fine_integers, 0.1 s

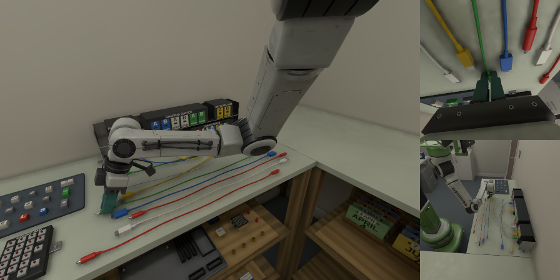R 665 303 17, 0 42 -91, -100 0 0, 10. Base. Camera 167 245 419, 78 -44 -45, -51 -86 -3
66522,30302,1711,-19804,19761,4367,1007,0,0,0

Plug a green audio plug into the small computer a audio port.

66611,30243,3075,-19711,19842,4347,0,2,0,0
